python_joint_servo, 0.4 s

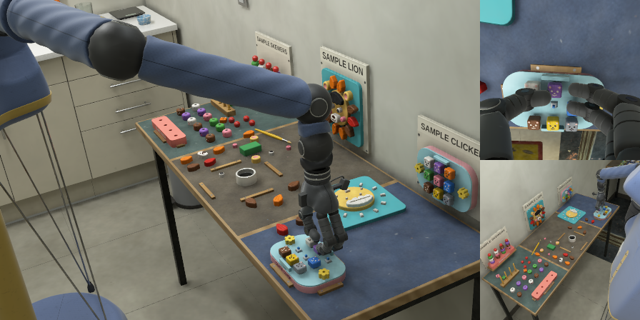R joints 98 97 -125 67 -65 8 172, 324 -1055 855, -3 -1 -100, -33 -94 2, 23, tips 0 -24 159, 15 21 161, -15 21 161. Torso joints 818. Base. Camera -620 -1881 1735, 59 67 -45, 71 -70 -11
arm.servo_j([1.707, 1.699, -2.184, 1.174, -1.137, 0.133, 2.997])
arm.gripper.move(0.023)
arm.move_thumb(0.000, -0.024, 0.159)
arm.move_index(0.015, 0.021, 0.161)
arm.move_middle(-0.015, 0.021, 0.161)
torso.move(0.818)
base.move(0.000, 0.000, 0.000)

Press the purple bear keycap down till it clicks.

arm.servo_j([1.689, 1.696, -2.208, 1.157, -1.074, 0.147, 2.995])
arm.gripper.move(0.022)
arm.move_middle(-0.015, 0.021, 0.160)
